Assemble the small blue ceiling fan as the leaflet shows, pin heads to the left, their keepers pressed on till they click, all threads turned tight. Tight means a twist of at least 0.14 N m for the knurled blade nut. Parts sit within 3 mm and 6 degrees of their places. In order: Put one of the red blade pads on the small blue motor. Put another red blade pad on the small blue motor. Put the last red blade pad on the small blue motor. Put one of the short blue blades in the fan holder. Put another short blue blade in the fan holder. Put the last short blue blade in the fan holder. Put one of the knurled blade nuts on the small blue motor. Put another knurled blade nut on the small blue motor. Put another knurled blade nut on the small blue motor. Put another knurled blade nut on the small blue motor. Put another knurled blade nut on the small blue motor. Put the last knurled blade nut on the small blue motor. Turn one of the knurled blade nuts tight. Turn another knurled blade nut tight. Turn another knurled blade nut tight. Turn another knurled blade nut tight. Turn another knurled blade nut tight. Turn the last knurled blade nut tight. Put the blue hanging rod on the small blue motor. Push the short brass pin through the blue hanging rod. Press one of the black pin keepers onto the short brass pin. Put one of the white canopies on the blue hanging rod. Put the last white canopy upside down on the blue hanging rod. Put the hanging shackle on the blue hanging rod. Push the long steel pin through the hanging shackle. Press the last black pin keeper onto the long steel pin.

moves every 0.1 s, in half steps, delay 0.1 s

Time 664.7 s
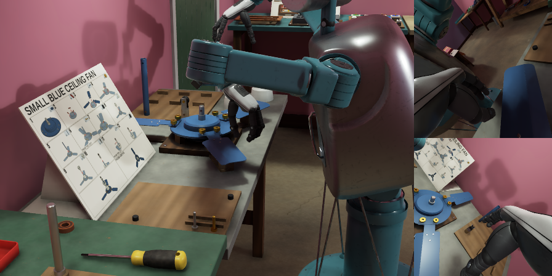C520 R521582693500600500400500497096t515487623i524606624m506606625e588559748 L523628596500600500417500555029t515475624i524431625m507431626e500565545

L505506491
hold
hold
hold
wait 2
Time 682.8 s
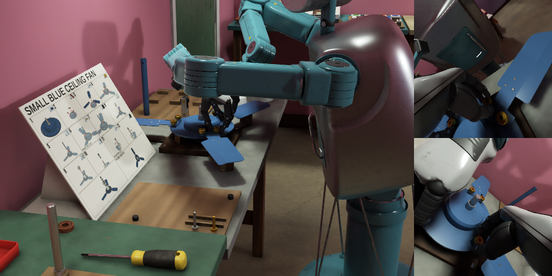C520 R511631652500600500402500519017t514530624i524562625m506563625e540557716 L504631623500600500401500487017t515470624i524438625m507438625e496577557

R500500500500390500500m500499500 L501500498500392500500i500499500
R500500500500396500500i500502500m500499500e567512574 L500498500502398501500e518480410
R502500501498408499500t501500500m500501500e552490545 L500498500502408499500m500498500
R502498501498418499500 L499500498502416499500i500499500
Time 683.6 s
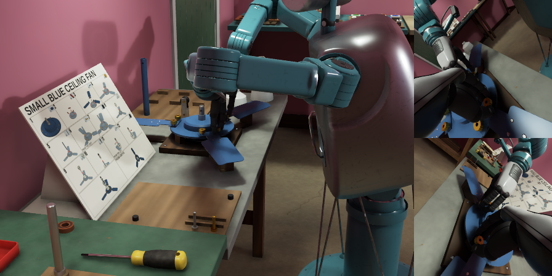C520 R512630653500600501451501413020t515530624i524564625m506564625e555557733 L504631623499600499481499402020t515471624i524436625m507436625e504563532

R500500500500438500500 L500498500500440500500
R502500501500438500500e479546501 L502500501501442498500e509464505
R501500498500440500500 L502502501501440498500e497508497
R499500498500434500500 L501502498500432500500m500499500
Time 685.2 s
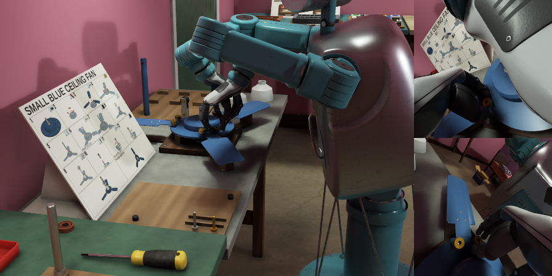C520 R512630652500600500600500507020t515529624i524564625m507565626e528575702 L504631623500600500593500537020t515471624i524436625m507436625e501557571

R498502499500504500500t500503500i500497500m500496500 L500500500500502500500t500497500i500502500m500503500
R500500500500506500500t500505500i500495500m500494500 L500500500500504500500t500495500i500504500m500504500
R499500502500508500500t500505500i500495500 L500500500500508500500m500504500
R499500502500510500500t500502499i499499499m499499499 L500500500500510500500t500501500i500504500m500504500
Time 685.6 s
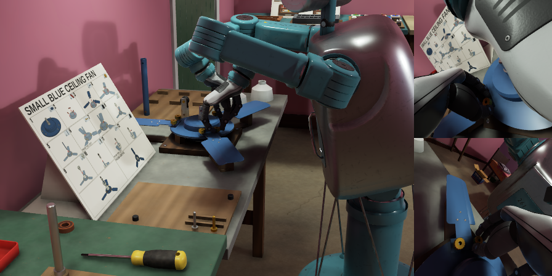C520 R512630652500600500600500503014t515531625i524560626m507560626e529575702 L504631623500600500594500534015t515468625i524439625m507439625e501557570

R500500500500516500500t501511496i499497498m499496497 L500500500500516500500t500491497i499503499m499504498
R500500500500528500500t502519493i498493497m499492496e507496519 L500500500500530500500t502480493i498507497m499508496
R500500500500560500500t503523491i498490496m500490495 L500500500500562500500t502474490i498510496m499510495e497494448
R502500501500592500500t504525490i498489496m500490495 L501500498500590500500t502475490m500510495
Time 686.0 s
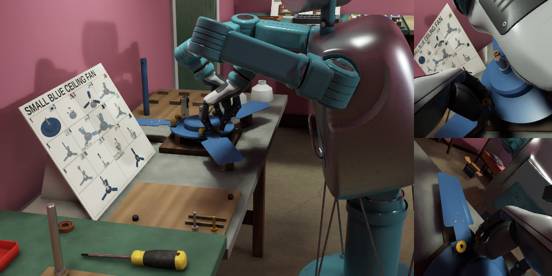C520 R511631652500600500595500470010t515534623i523559624m506559624e530575707 L504631623500600500600500500011t516466624i523441624m506440625e501557564

R502498501500606500500i498488496e545496580 L501500498500606500500t501474489i499510496m500511494e502500391
R502498501500610500500i498489496 L498500499500610500500t501475490m500511495
R502498501500610500500e561484580 L498498499500610500500t501476490m499511495e516512384
R502498501498606499500t503523491m499491496 L500498500501606498500t501477490i498509497
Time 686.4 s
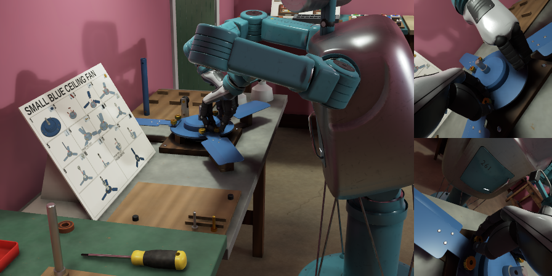C520 R511631653500600501553501415010t515534623i524559624m507559624e541574724 L504631623500600499577499436010t517466624i524441624m507440624e503558541

R500498500498592499500e556474554 L500500500502592499500e523492436
R500498500498578501500t503521492i498491497m499492497 L498500499502578499500t500479491i498508497m500510495
R501498498498570501500t503520493 L498498499502570501500
R501498498500566500500e532448513 L498498501502566501500
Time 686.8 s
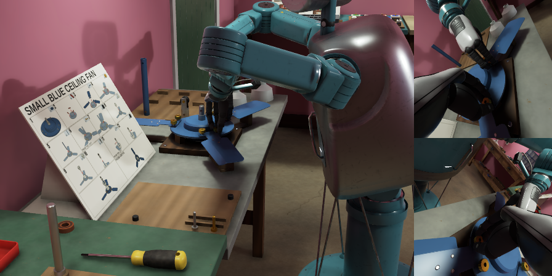C520 R511631653500600500495500400010t515534624i524559625m505558624e551568733 L505631623500600499526499403011t516466623i524441624m507440624e507556532

R500498500500564500500t503519493m500493497e526430497 L498498501500564500500e490536489
R500500500500562500500t502518493i499492497 L499498502500562500500t500477491i498509497e480574489
R500500500500562500500m500494497e514432479 L499498502502562501500e479586494
R500500500500558500500t502517494e508460486 L499498502502560501500e481576507
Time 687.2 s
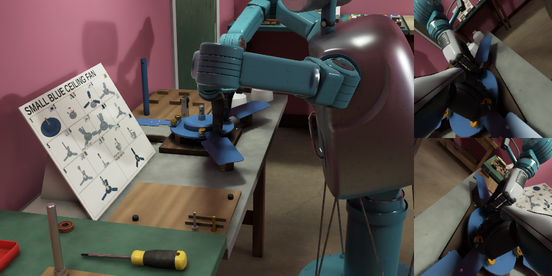C520 R512631653500600501451501413010t515534624i524559625m506558624e555553731 L504631623500600500481500402011t516466624i523441624m507440624e504568530

R501500498498556499500e501500502 L499498502500558500500
R501500498498556499500t502518493m500493497e493534513 L499498502500556500500
R500500500500564500500e481540507 L499498502500564500500
R498498499500580500500 L499498502499580502500
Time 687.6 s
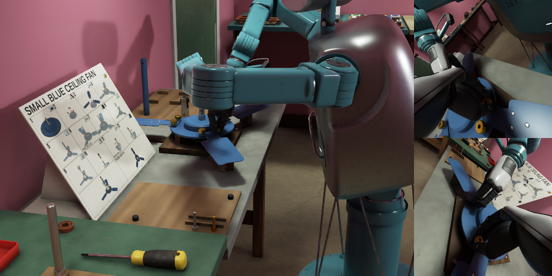C520 R512631652501600501415501447010t514534623i524559624m506559624e554557732 L504631623500600501435501424011t516466624i523441624m507440624e500577536

R498498499500594500500 L501498502499592502500
R498498499500602500500t503519493i498491497e437490432 L501498502498602499500e484514593
R498498499499608502500 L501498502498608499500
R498498501501610502500e434486400 L501498502499610502500e494492602
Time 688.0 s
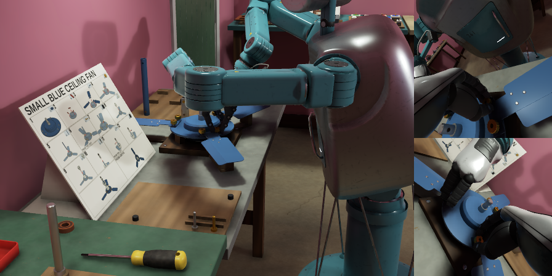C520 R512631652500600499400501509010t514534623i524559625m506559624e542556719 L504631623500600501402500478011t516466624i523441624m507440624e497581553

R498498501502600501500 L501498502499600502500
R500498500502562501500 L504498501498562501500t499478492i499508497m499510496
L504498501
hold
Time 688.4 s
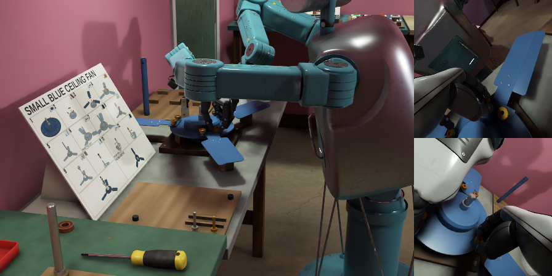C520 R512631652499600500416500554010t514534623i524559625m506559624e535556707 L504631623500600501403500524011t516466624i524441624m507440624e496580565

hold
R499498502501498498500t502513496i498494498m500495498 L502498501498498499500t500485494i499505498m499507497e501492502
R499500502501494498500t501504499i500498499m500498499 L502500501498494499500t500495499i500501500m500502500
R499500502500484500500t500499500i500501500m500501500 L504500501499484502500t500501500i500499500m500499500
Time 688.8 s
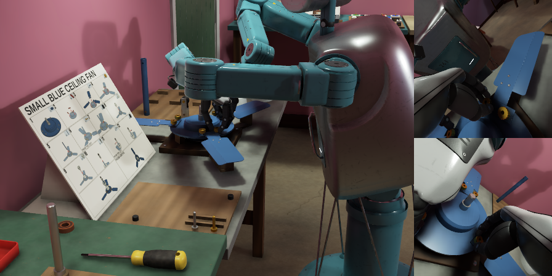C520 R512631652500600500414500552011t514533624i524559625m506559625e536556707 L504631623501600500403501522012t516467624i524440625m507439625e496579565

R500500500500468500500t500499500i500501500m500502500 L502500501499470502500t500501500i500499500
R500500500500438500500t500499500i500502500m500502500e532498552 L500500500498438499500t500501500i500498500m500498500
R500500500500408500500t500499500i500502500m500502500 L501500498498408499500t500501500i500498500m500498500
R500500500500394500500t499499499m500502500 L501500498500394500500e507492403
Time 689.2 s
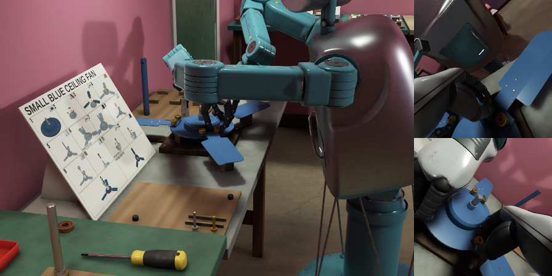C520 R511631652500600500400500501017t515530624i524562625m506562625e542556718 L504631623500600500405499470017t515470624i524438625m507437625e496579554

R501500502500392500500e571512585 L500500500500394500500
R501500502500402500500 L500498500501402498500i500501500
R502500501498412499500m500501500e545488535 L501498498502412499500e514494454
R500500500499420498500t501499501i500501501 L501500498502422501500e522470442
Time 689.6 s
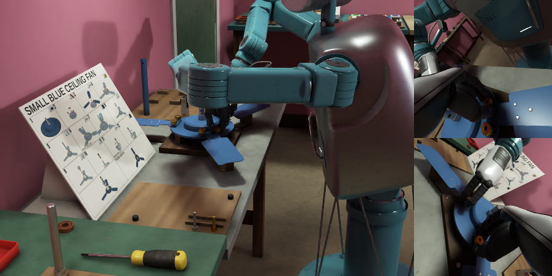C520 R512631653500600501423501436017t514530623i524562625m506563624e554557731 L504631624500600499446499416018t515470624i524439625m507437625e500576537

R498498499498430499500i500501500m501501501 L501500498502430501500
R498498499498436501500i500501500m501502501e501518511 L501498498500434500500e519444474
R496500501500438500500e493554519 L500500500500436500500
R499500502500436500500 L500500500500438500500i500499500
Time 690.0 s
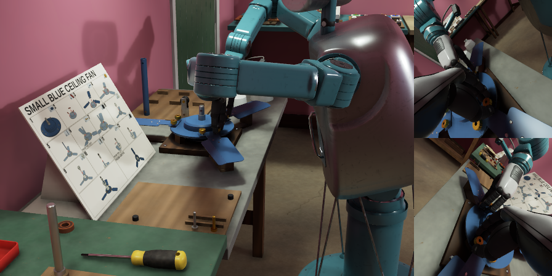C520 R511631653500600500455500411019t515529624i524564625m506564625e555559733 L504631623499600499486499401018t515470624i524439625m507437625e504565531

R500500500500434500500 L501500498501438498500
R501500498500434500500 L501500498501436498500t500501500e508460508
R501502498500432500500e466538481 L500500500500432500500
R500500500500424500500i500501500 L499500502500424500500
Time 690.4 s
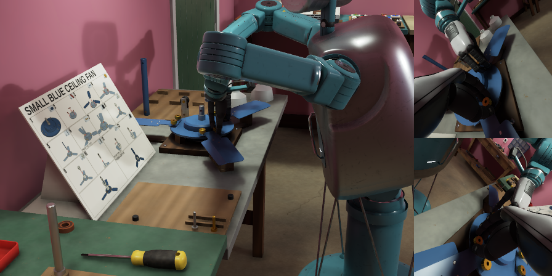C520 R511631652500600500502500400020t515529624i524564625m506564625e550570732 L505631623500600499533499405019t515471624i524438625m507437625e506557532

R500500500500416500500e454526461 L499500502502416501500m500499500
R500502500500408500500 L499500502502406501500
R500500500500398500500e441516433 L498498501500396500500e481488594
R500500500500392500500 L499500502500390500500i500499500
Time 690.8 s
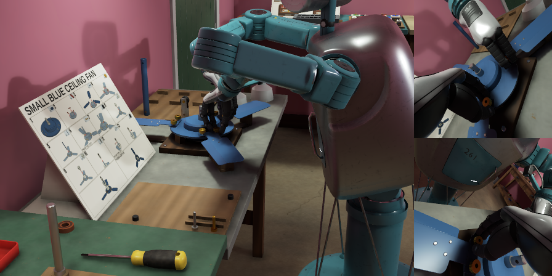C520 R512630652500600499564499423020t515529624i524565625m506564625e539576722 L504631623501600500585499447019t515471624i524438625m507436625e502557545

R500500500501390502500e446504415 L500500500499390502500e493488620
R500502500501390502500 L500500500500390500500i500498501
R498502499501394502500e465494422 L501500498498392499500m499499501e502504602
R498502499502428501500 L502504499498426499500m499498501
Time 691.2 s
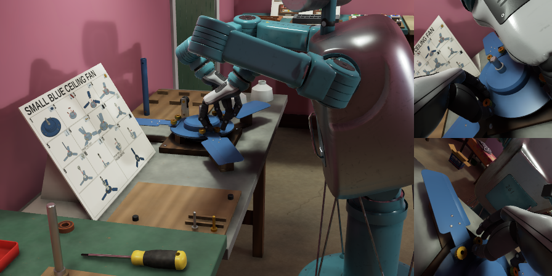C520 R512631652500600498600499493021t515529624i524565625m506564625e530577705 L504631623500600501597500524020t515471624i524435626m507437625e501556567

R498500499504470501500 L502502501498470499500
hold
L500500500
L500500500500500500500
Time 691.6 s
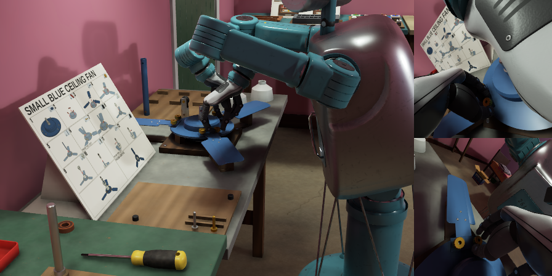C520 R511631652500600500600500506020t515529624i524565625m506564625e528576702 L504631623500600500593500537021t515471624i524435626m506435625e502557571

hold
Rt500504500i500496500m500496500 Lt500495500i500505500m500505500
R499500502500502500500t500505500m500495500 L500500500500502500500i500506500
R499500502500504500500i500496500m500495500 L499500502500506500500t500495500m500505500
R500500500500506500500t501501500i499500500m500500499 L500500500500508500500t500496499i499503499m500501499
R500500500500512500500t502510497i499496499m500496498 L500500500500512500500t501487495i499506497m500504497
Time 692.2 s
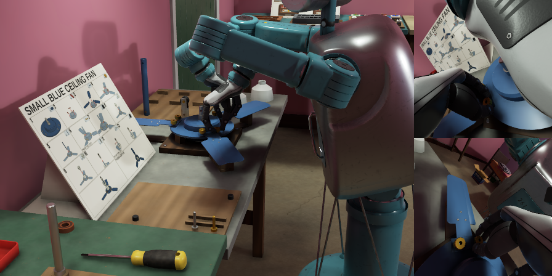C520 R511630652500600500600500504014t514531625i524561625m507560626e529576702 L504631623500600500594500534014t515468625i524439626m506440626e502557570

R500500500500520500500t503520493i498492497m499492496 L500500500500518500500t502481493i498509496m500507496
R502500501500538500500t503525490i498489496m499489495 L500500500500538500500
R502500501500570500500e523498552 L498500499500570500500t503478492i498511496m499509496e498492437
R502500501500596500500i499488496m500490496 L498498499500596500500t502477491i498512496
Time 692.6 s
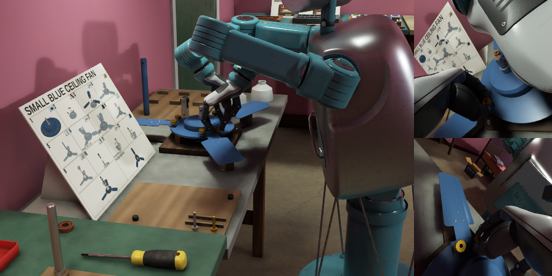C520 R511631652500600500598500482011t514534624i523560625m506559624e531576708 L504631623500600500599500513011t516466624i524440625m506441624e501556563

R502500501500608500500t504524491e549494581 L500498500500608500500t502476490m500509496e501504388
R502500501498610499500t504523491i498489496 L499498502500610500500t501477491i498512496m500508497
R502500501498610499500t504522492i498491497m499491496e562484579 L499498502502610501500e519512389
R502500501498604499500t504520493i498492497m499492497 L499500502502604499500t500480492i498511496m500508497
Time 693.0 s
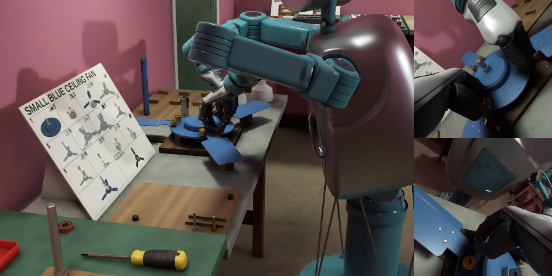C520 R511631652500600501548501412011t514534624i524559625m507559624e542574725 L504631623500600499573499431009t517466624i524441625m506442624e503558540

R502500501498588499500t504519493m499493497e536488534 L500498500501588498500t500481493i498509497m500506497e522486448
R500500500498574499500t504518494i498493498e543470534 L500500500501574498500t500482493i498508497
R502500501498570501500t503517494 L499500502502568501500t500484494m500505497
R502500501499566502500m500494497e532446511 L499498502502564501500i498507497m500505498e500510492
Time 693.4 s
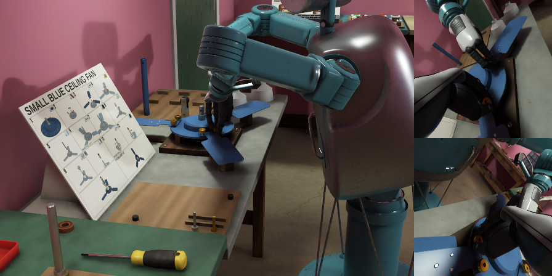C520 R511631653500600501497501400011t515534624i524560625m506559625e551568733 L504631623500600499528499404010t516466624i524441625m506441624e507555533

R500500500500562500500 L499498504500562500500e486548490
R501500498500562500500 L499498502500562500500e479580486
R502500499500562500500e512444487 L499498502502562501500e478588496
R502500499498560499500e505482495 L499498502502562501500t500481494i498509498
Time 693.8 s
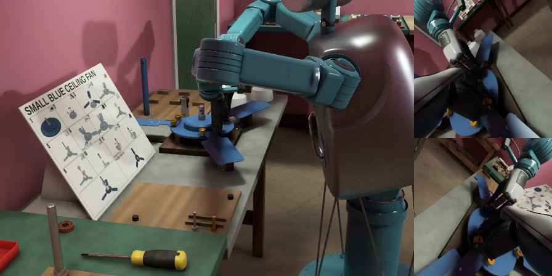C520 R511631653500600501453501412011t515533624i524560625m507559624e556555732 L504631623500600500483500401010t516466624i524441625m506442624e503569530

R502500499498558499500e496518507 L501498502500562500500
R501500498500560500500e487542509 L501498502498562499500t499481493i498510497m500506498e482538537
R500500500500576500500e472544495 L501498502498576499500t499483493i499509496m500505498
R500500500500594500500 L501500502500594500500t498485495i499507497m501503499
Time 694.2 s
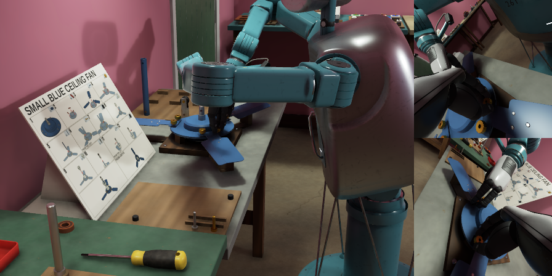C520 R512631653501600500419501441011t514534624i524560625m507559624e553561733 L504631623500600500441500419010t516466624i524441626m505442624e499577538

R498500499500606500500t504518494i499491497m499492497 L501500502500604500500t498487495e480518590
R499500498502610501500 L502498501500608500500
R498500499501610502500e427486400 L502498501498610501500m500504498e493496604
R498500499502606501500e440480397 L502498501498608501500t499485495e500486599
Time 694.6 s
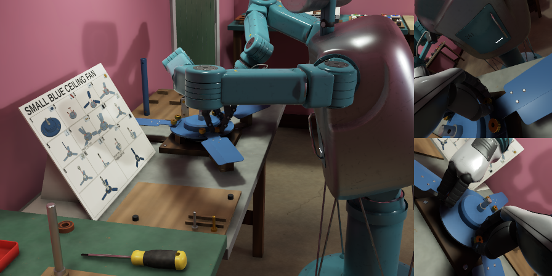C520 R512631653501600499401501514011t514534624i524560625m506559624e539560717 L504631623500600501402501482011t516466624i524441625m506441625e496580557

R500498500502574501500 L504498501498576501500t499483494i498508497m500505497
R500498500502532501500 Lm500506497
R500498500502508501500 L502498501498508501500t499482494
Rt504517494i498492497m500494498 Lt499481493i498509497
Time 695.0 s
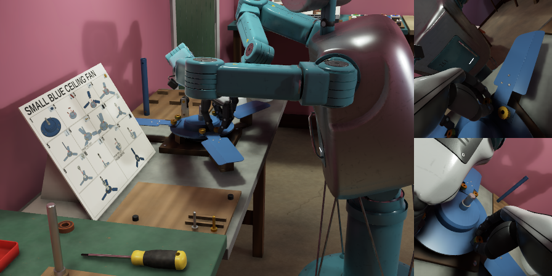C520 R512631652500600499416500554011t514533624i524559625m506559625e535559708 L504631623500600501403500524010t516466624i524441625m507441624e497579565

Rt503513496i498495498m500496499
Rt502510497i499496498m500497499 Lt499484494i498508497m499505498
R498500499500498500500t501504499i500498499m500499499 L502498499498498499500t500493498i499503499m500502499
R498500499500494500500t499500500i501499500m500500499 L502498499500494500500t500501500i500499500m501500500
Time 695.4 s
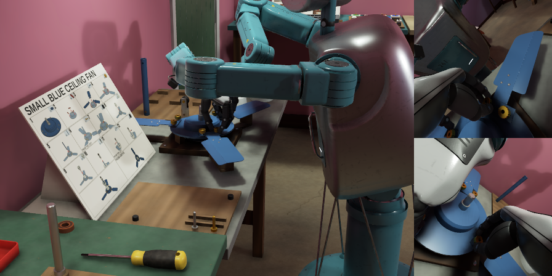C520 R511631652500600500415500553013t514532624i524560625m506559625e535559708 L504631623500600500403500524011t516467624i524440625m506441624e497579565

R500500500500486500500t500499500i500501500m500501500 L502500499500486500500t500501500i500499500m501499500
R500500500500474500500t500499500i500502500m500502500 L502500499498474499500t500501500i500498500m500498500
R500500500500444500500t500498500i500503500m500502500e530498549 L500500500498444499500t500501500i500498500m500497500e497496456
R500500500500412500500m500502500 L500500500499414502500
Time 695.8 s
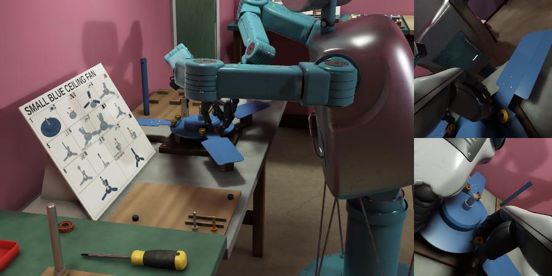C520 R511631652500600500406500533016t514530624i524562625m506560624e538559713 L504631624500600500400500502016t516470624i524438625m507439625e496579560

R500500500500396500500m500503500e566510594 L501500498500396500500e507492405
R502500501501392498500m500501500 L501498498500390500500t500500499
R502500501500398500500e565506567 L501498498501398498500
R499502502498408499500m500501500e551492542 L501500498501408498500
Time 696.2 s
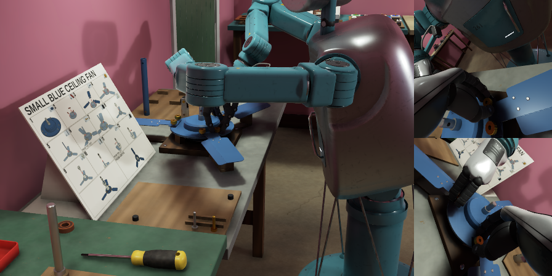C520 R512631652500600501409501458019t514529624i525564625m506563625e551560730 L504631623500600500427499432018t516470624i524437625m507437625e499577541

R499500502498416499500t501500500 L498500499500416500500
R500498500498426499500m500502501 L500498500502426501500t500499500e520460456
R498500499498432499500m501502501e504494501 L500500500502434501500i500499500e520446472
R496500501500436500500m501502501 L501500498500436500500
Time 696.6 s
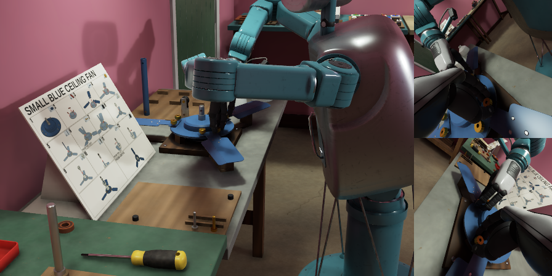C520 R512631653500600500445501416019t515529624i525564625m506563625e556558733 L504631623499600500474499403018t516470623i524437625m507437625e503568531

R498500499500436500500 L500500500500436500500
R500502500500434500500i499501500 L500500500501436498500e517438507
R500500500500434500500 L502500501501436498500
R500500500500430500500 L502500501500432500500
